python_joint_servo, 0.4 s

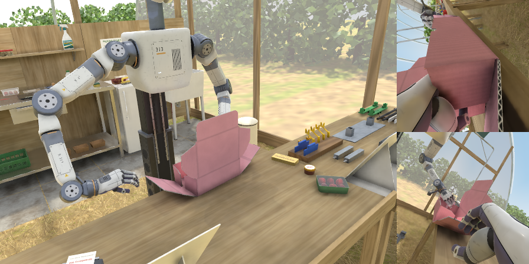R joints 30 66 -87 66 -3 80 41, 315 -338 90, -4 69 -72, 15 72 68, 31, tips 16 24 125, 21 70 125, 4 70 125, -12 70 122, -28 73 110. L joints -19 38 -36 105 33 2 -82, 377 130 49, 86 -2 -51, -3 100 -8, 0, tips 17 -37 107, 19 -51 108, 7 -45 63, -10 -43 56, -22 -42 51. Torso joints 860. Base. Camera 1260 -652 669, -77 53 -36, 59 81 -7
right.servo_j([0.522, 1.159, -1.515, 1.157, -0.059, 1.397, 0.717])
right.gripper.move(0.031)
right.move_thumb(0.016, 0.024, 0.125)
right.move_index(0.021, 0.070, 0.125)
right.move_middle(0.004, 0.070, 0.125)
right.move_ring(-0.012, 0.070, 0.122)
right.move_little(-0.028, 0.073, 0.110)
left.servo_j([-0.334, 0.663, -0.632, 1.839, 0.578, 0.037, -1.433])
left.gripper.move(0.000)
left.move_thumb(0.017, -0.037, 0.107)
left.move_index(0.019, -0.051, 0.108)
left.move_middle(0.007, -0.045, 0.063)
left.move_ring(-0.010, -0.043, 0.056)
left.move_little(-0.022, -0.042, 0.051)
torso.move(0.860)
base.move(0.000, 0.000, 0.000)

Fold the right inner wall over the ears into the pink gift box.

right.servo_j([0.521, 0.967, -1.499, 0.920, -0.042, 1.514, 0.714])
right.move_thumb(0.015, 0.024, 0.125)
left.servo_j([-0.333, 0.662, -0.640, 1.825, 0.573, 0.054, -1.436])
left.move_thumb(0.021, -0.057, 0.094)
left.move_index(0.023, -0.033, 0.095)
left.move_little(-0.021, -0.042, 0.051)
